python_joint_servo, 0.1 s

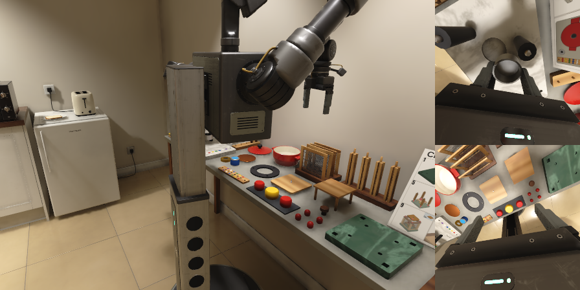R joints 140 7 -117 124 -45 31 -153, 381 -60 382, 0 0 -100, 0 -100 0, 110. L joints 93 112 -121 105 -63 -8 -30, 156 660 84, 1 0 -100, 94 -35 1, 56. Torso joints 814. Base. Camera -288 -900 587, 29 90 -33, 95 -31 0
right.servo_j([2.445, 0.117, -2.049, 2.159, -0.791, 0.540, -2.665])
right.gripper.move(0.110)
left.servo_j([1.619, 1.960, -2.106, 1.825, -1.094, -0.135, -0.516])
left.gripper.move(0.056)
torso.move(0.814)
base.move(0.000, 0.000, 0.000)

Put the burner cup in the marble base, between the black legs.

right.servo_j([2.437, 0.115, -2.053, 2.161, -0.791, 0.530, -2.666])
left.servo_j([1.653, 1.985, -2.186, 1.721, -1.035, -0.107, -0.576])
left.gripper.move(0.047)
torso.move(0.817)
